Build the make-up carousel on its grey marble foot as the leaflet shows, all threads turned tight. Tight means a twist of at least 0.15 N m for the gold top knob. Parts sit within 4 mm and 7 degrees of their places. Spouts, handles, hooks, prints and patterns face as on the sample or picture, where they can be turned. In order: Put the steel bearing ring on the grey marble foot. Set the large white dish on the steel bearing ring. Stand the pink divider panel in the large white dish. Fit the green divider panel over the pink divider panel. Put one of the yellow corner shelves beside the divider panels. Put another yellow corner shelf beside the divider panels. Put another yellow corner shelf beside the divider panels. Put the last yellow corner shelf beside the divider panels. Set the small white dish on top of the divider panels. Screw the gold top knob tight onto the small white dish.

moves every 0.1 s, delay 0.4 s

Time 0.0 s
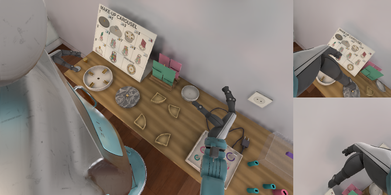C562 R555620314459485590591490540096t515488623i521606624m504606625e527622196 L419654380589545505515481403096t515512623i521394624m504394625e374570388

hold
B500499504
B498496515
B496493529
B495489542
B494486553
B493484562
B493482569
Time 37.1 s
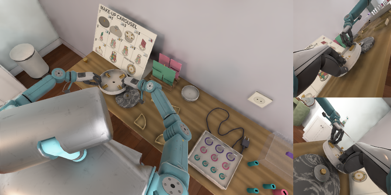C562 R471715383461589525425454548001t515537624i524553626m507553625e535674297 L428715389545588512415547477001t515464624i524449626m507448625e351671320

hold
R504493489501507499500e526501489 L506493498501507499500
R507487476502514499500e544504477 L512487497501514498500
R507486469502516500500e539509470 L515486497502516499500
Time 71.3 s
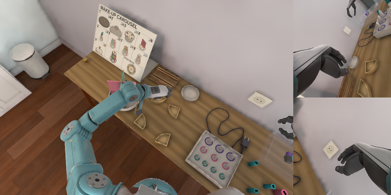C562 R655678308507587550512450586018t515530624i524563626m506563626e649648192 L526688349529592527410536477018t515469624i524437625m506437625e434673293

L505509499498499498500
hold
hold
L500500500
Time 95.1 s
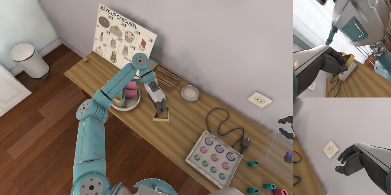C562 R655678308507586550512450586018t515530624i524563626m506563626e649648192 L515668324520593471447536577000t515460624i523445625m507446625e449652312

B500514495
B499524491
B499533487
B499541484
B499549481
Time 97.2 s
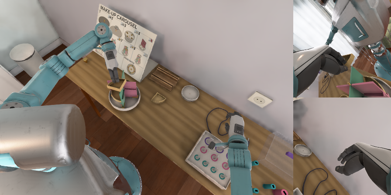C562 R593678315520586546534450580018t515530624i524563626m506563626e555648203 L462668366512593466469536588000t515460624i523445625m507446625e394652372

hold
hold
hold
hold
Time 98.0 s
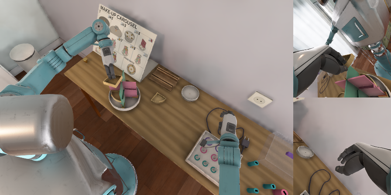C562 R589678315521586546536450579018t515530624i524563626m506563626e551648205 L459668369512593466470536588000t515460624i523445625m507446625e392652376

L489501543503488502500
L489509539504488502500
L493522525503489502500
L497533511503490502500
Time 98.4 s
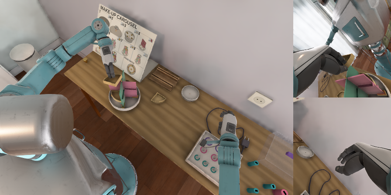C562 R589678315521586546536450579018t515530624i524563626m506563626e551648205 L458667375512594468466535587000t515460624i523445625m507446625e391650377

L499539503502494502500
L500536500501497501500
L500523500
L500508500
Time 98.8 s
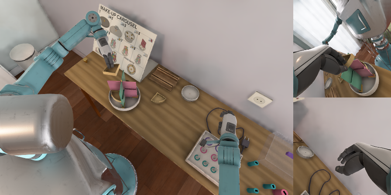C562 R589678315521586546536450579018t515530624i524563626m506563626e551648205 L454671388514595473452531582000t515460624i523445625m507446625e389649377

hold
hold
hold
hold
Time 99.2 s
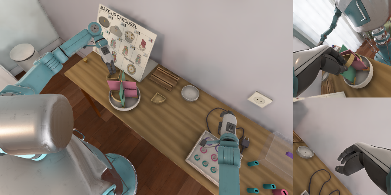C562 R589678315521587546536450579018t515530624i524563626m506563626e551648205 L454686389514596475446528579000t515460624i523445625m507446625e387654375

L504506494502498500500e493501499
L509513488504495501500
L509515488504496501500
L506514492503497500500
L503512496
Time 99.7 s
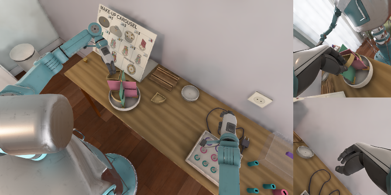C562 R589678315521586546536450579018t515530624i524563626m506563626e551648205 L454686389514596476446528579000t515460624i523445625m507446625e386655375

L501510498
L501506499
hold
L500501500
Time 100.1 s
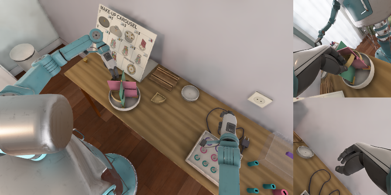C562 R589678315521586546536450579018t515530624i524563626m506563626e551648205 L457692385515597482442523578000t515460624i523445625m507446625e383658373

hold
Lt501492497i500503499m499503498
Lt500497499i500501499m500501499
L500501500500501500500t500501500i500499500m500499500
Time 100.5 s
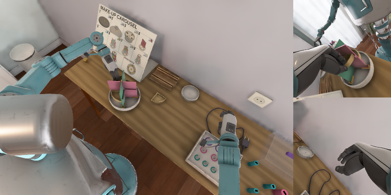C562 R589678315521586546536450579018t515530624i524563626m506563626e551648205 L458694384515597482442523578000t515460624i523445625m507446625e383658373

Lt500501500i500498500m500499500
L501499500500500500500t500502500i500498500m500498500
L500493500t500502500i500497500m500497500
L500485500t500506500i500494500m500494500
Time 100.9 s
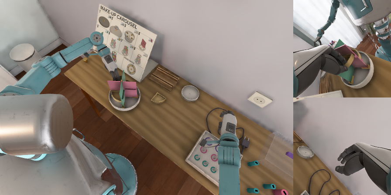C562 R589678315521586546536450579018t515530624i524563626m506563626e551648205 L458694384515597482442524578001t515461624i524445625m507446625e383658373

L500477500i500496500
L500475500
L500483500
hold
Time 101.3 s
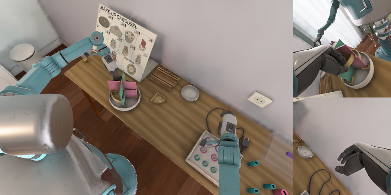C562 R589678315521586546536450579018t515530624i524563626m506563626e551648205 L458692384515597482442524578006t515463625i524442625m507443625e383657374

L500499500
hold
R497501502500499500500 L500499501500498500500
R484509511499496500500 L499499507499492499500
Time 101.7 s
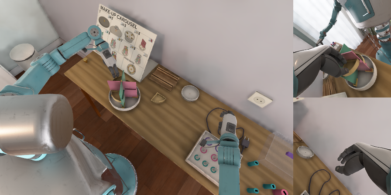C562 R589678315521586546536450579018t515530624i524563626m506563626e551648205 L458684384515597482442523578014t515468625i524438625m507439625e383655375

R470517522499492500500 L497499514498485498500
R462521528499491501500 L496498518497482498500
R461521528499490501500 L497497518498481497500
R462522527498490500500 L497498517498481497500
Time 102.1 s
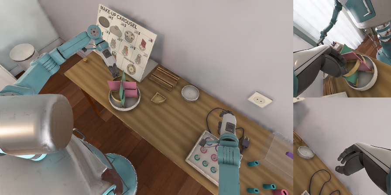C562 R586680317520587546534450580018t515530624i524563626m506563626e551649206 L458684385516597482438524575015t515468625i524438625m507439625e382655374

R462521527498490500500 L496498517498481497500e478498496
R461521528499490501500 L496498517498481497500
R462521528499491501500 L497497517499481496500
R462521528499491500500 L497497517499481496500
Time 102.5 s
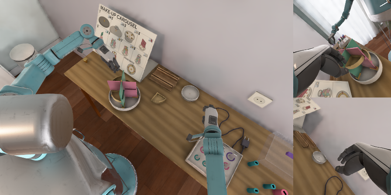C562 R570689329513588546522452585018t515530624i524563626m506563626e550657214 L456683393524596484421529555015t515468625i524438625m507439625e374656373

R462521528499490500500 L497498517499481497500
R462521527498490500500 L497498516500481497500
R462521527498490500500 L497498516500481496500
R462521527499490500500 L497497516500481496500
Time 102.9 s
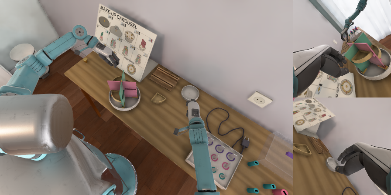C562 R553698341506589546510454588018t515530624i524563626m506563626e548664226 L455681401533594490411534530015t515468625i524438625m507439625e366655371

R462521528499490500500 L497498516500481496500
R462521528499491500500e490503534 L497498516500481496500
R464520525498491500500e490501533 L497498517500481496500
R477512516e493500521 L497498517501481497500
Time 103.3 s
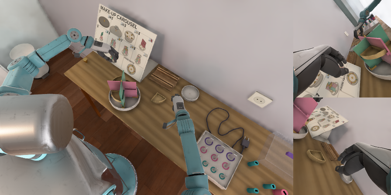C562 R536707353499590544497456590018t515530624i524563626m506563626e544669238 L454680408539592500408539504015t515468625i524438625m507439625e358654368

R492504506500498500500e497500507 L497499516501481497500
L498497515501481497500
L498498515501481497500
L498497516501481496500
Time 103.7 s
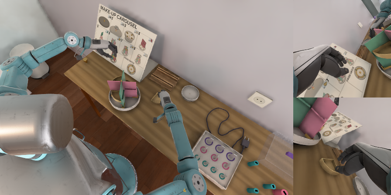C562 R522715363494591542486458590018t515530624i524563626m506563626e540670251 L453680416542590512413544478015t515468625i524438625m507439625e353652367

L498498515501483496500
L499498510501489498500
L500499504501495499500
L500500501
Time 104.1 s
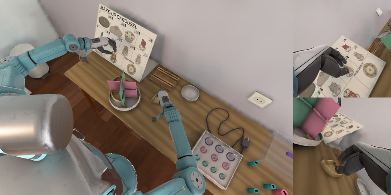C562 R522715363494591542486458589018t515530624i524563626m506563626e540670251 L452679422541588523422547459015t515468625i524438625m507439625e351650366

hold
R500502500
R500512499500501500500
R499523499500502500500
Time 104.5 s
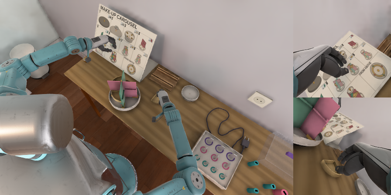C562 R522715363494591542486458589018t515530624i524563626m506563626e540670251 L452678426541586530430550449015t515468625i524438625m507439625e352654365

R499526500
R499522500t500503500i500496500m500497500
R500513500t500505500i500494500m500494500
R500504500500501501500t500505500i500494500
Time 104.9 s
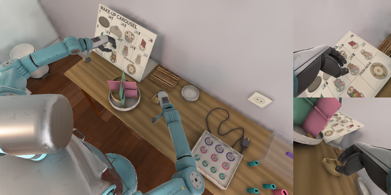C562 R522720363494591542487458590018t515530624i524563626m506563626e538672251 L452678426541586530430550449015t515468625i524438625m507439625e352654365

Rt500504500i500493499m500494499
Rt500504500i500493500m500494500
R500500500500501500500t500504500i500494500m500495500
Rt500501500m500499500
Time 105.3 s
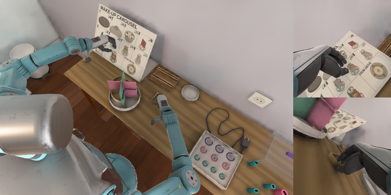C562 R522726363494590542488457590008t515535624i524558626m506558626e536674252 L452678426541586530430550449015t515468625i524438625m507439625e352654365

R500501500500500500500t500504498i499498498m500499498
R500499500500499499500t501509497i498497498m500497498
R500489500t501511496i498497498m500496498
R500479500500499500500
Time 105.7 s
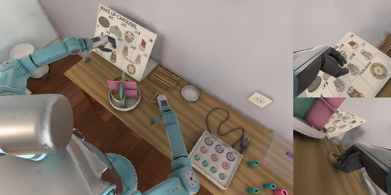C562 R522726363494591542490457590002t515536625i525553626m506554626e536675252 L452678426541586530430550449015t515468625i524438625m507439625e352654365

R500483500t501510497i499495498m499495498
hold
hold
hold
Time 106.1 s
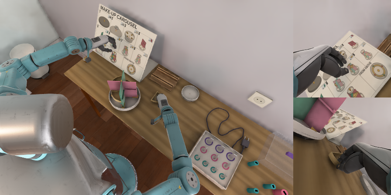C562 R522722363494591542488458590000t515538624i523553625m507554625e537674251 L452678426541586530430550449015t515468625i524438625m507439625e352654365

R488487489499495499500
R477474479497490499500
R471469475496488499500
R469470475496488499500
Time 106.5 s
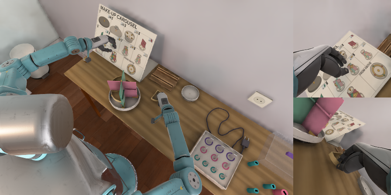C562 R522720363494591542488458590000t515538624i524553625m506553625e538673251 L452678426541586530430550449015t515468625i524438625m507439625e352654365

R467470477496488499500
R465471479496487499500
R463473483496487498500
R461474487497487498500
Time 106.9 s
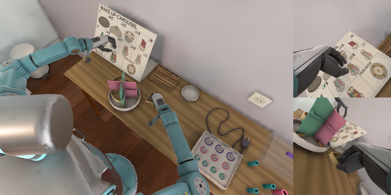C562 R511708353490593537473462589000t515538624i524553625m506553625e544667246 L452678426541586530430550449015t515468625i524438625m507439625e352654365

R463472495497487498500
R469469503496487498500
R479468513496488498500
R488470519497490498500
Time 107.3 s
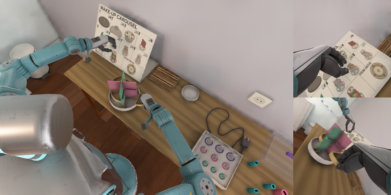C562 R495696345487594530456467584000t515538624i524553625m506553625e546662248 L452678426541586530430550449015t515468625i524438625m507439625e352654365

R493486518498492499500e494484525
R496503514499493499500
R498508508
hold
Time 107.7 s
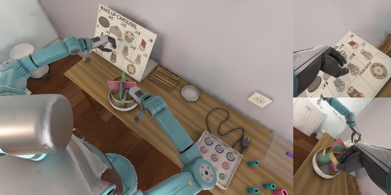C562 R486684349486596523441473577000t515538624i524553625m506553625e545653261 L452678426541586530430550449015t515468625i524438625m507439625e352654365

hold
R501500500
R500501501
R496508506499500499500
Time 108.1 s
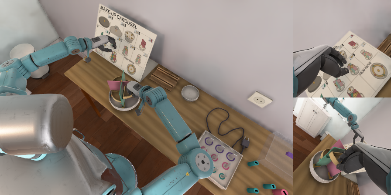C562 R484685353485597521436475573000t515538624i524553625m506553625e543652265 L452678426541586530430550449015t515468625i524438625m507439625e352654365

R492514510
R492516511499500499500
R494514508500500499500
R497512504
R499510501
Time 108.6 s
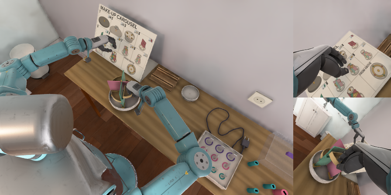C562 R483688356486597520436476573000t515538624i524553625m506553625e541653268 L452678426541586530430550449015t515468625i524438625m507439625e352654365

R500506500
hold
hold
R500500500t500507498i500497499m500497499
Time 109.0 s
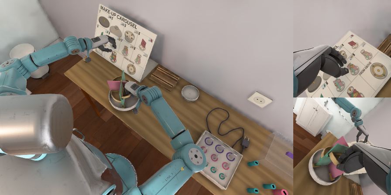C562 R481693358487597520436476573000t515538624i523553625m506553625e539656269 L452678426541586530430550449015t515468625i524438625m507439625e352654365

Rt500502499i500499499m500499499
Rt500499500i500501500m500501500
R500499500t500499500i499501500
R500493500t500498500i500502500m500502500
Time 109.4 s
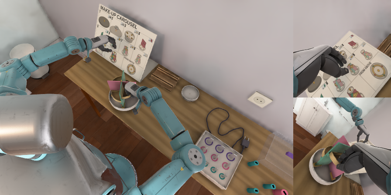C562 R481694358487597520436476573000t515538624i524553625m506553625e539656269 L452678426541586530430550449015t515468625i524438625m507439625e352654365

R500486500t500498500i500503500m500503500
R500478500t500495500i500507500m500506500
R500474500
R500482500t500498500m500504500
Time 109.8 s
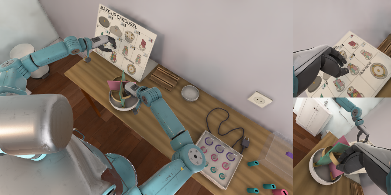C562 R481693358487597520436476573004t515536624i523554625m506555625e539656269 L452678426541586530430550449015t515468625i524438625m507439625e352654365

R500494500
hold
hold
R513505493505506500500t500498500i500502500m500503500
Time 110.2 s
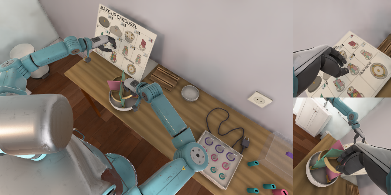C562 R481684358487597520436476573014t515532624i523561625m506560625e540651270 L452678426541586530430550449015t515468625i524438625m507439625e352654365

R526510485511512500500
R532511480513514500500m500502500
R532510481513514500500
R535510485511515501500
R540509489510516501500
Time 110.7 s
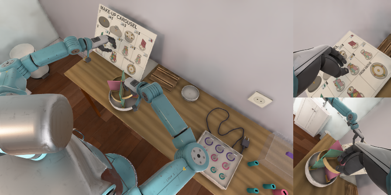C562 R483684357488597523438475575015t515532624i523562625m506562625e541652268 L452678426541586530430550449015t515468625i524438625m507439625e352654365

R546506494507517501500
R550505500504518501500
R552507506502519502500
R552512511500519503500
